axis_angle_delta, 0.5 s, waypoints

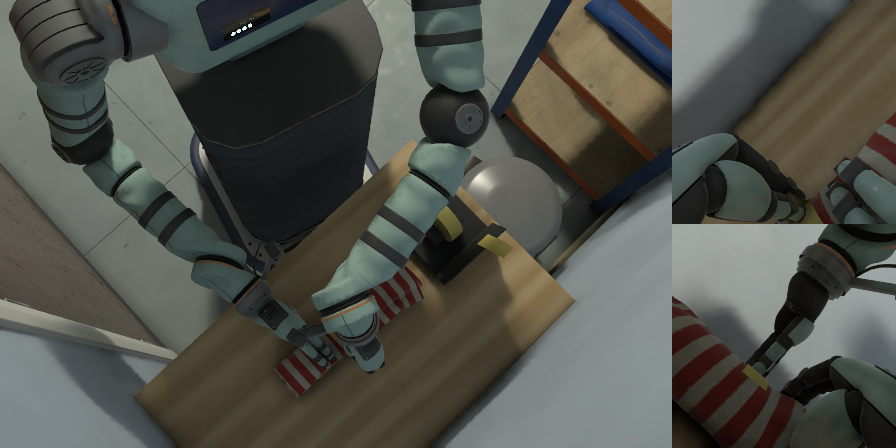R 453 -148 37, 65 27 -71, 70 17 70, 49, tips 14 8 105, 18 70 105, 3 70 106. L 484 -99 56, -24 -11 -96, -94 -23 26, 0, tips 12 -34 106, 18 -43 106, 4 -40 106. Base. Camera 533 -165 1335, -18 10 -98, 48 88 0

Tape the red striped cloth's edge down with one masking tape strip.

right position: 0.1 -0.1 -0.3; rotation: -0.65 0.76 -0.03 0.3; gripper: 3.5; thumb: -0.1 1.7 -0.2; index: -0.1 -1.3 -0.2; middle: 0.0 -0.8 -0.1
left position: -0.2 0.0 -0.7; rotation: 0.19 -0.98 -0.01 4.2; gripper: 0.0; thumb: 0.2 -0.4 -0.3; index: 0.0 -0.1 -0.1; middle: -0.1 -0.7 0.0
base: 0.0 0.0 0.0
